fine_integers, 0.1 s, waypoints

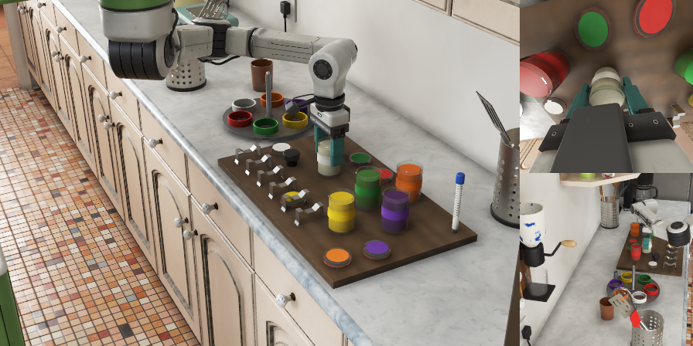R 741 -25 964, 1 0 -100, 0 -100 0, 59. Base. Camera -71 -1427 1824, 36 79 -49, 90 -43 -3
74125,-2507,96366,31411,5,111,5937,0,0,0

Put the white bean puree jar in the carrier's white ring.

74087,-2532,96393,31413,6,-4,4634,14,8,-1
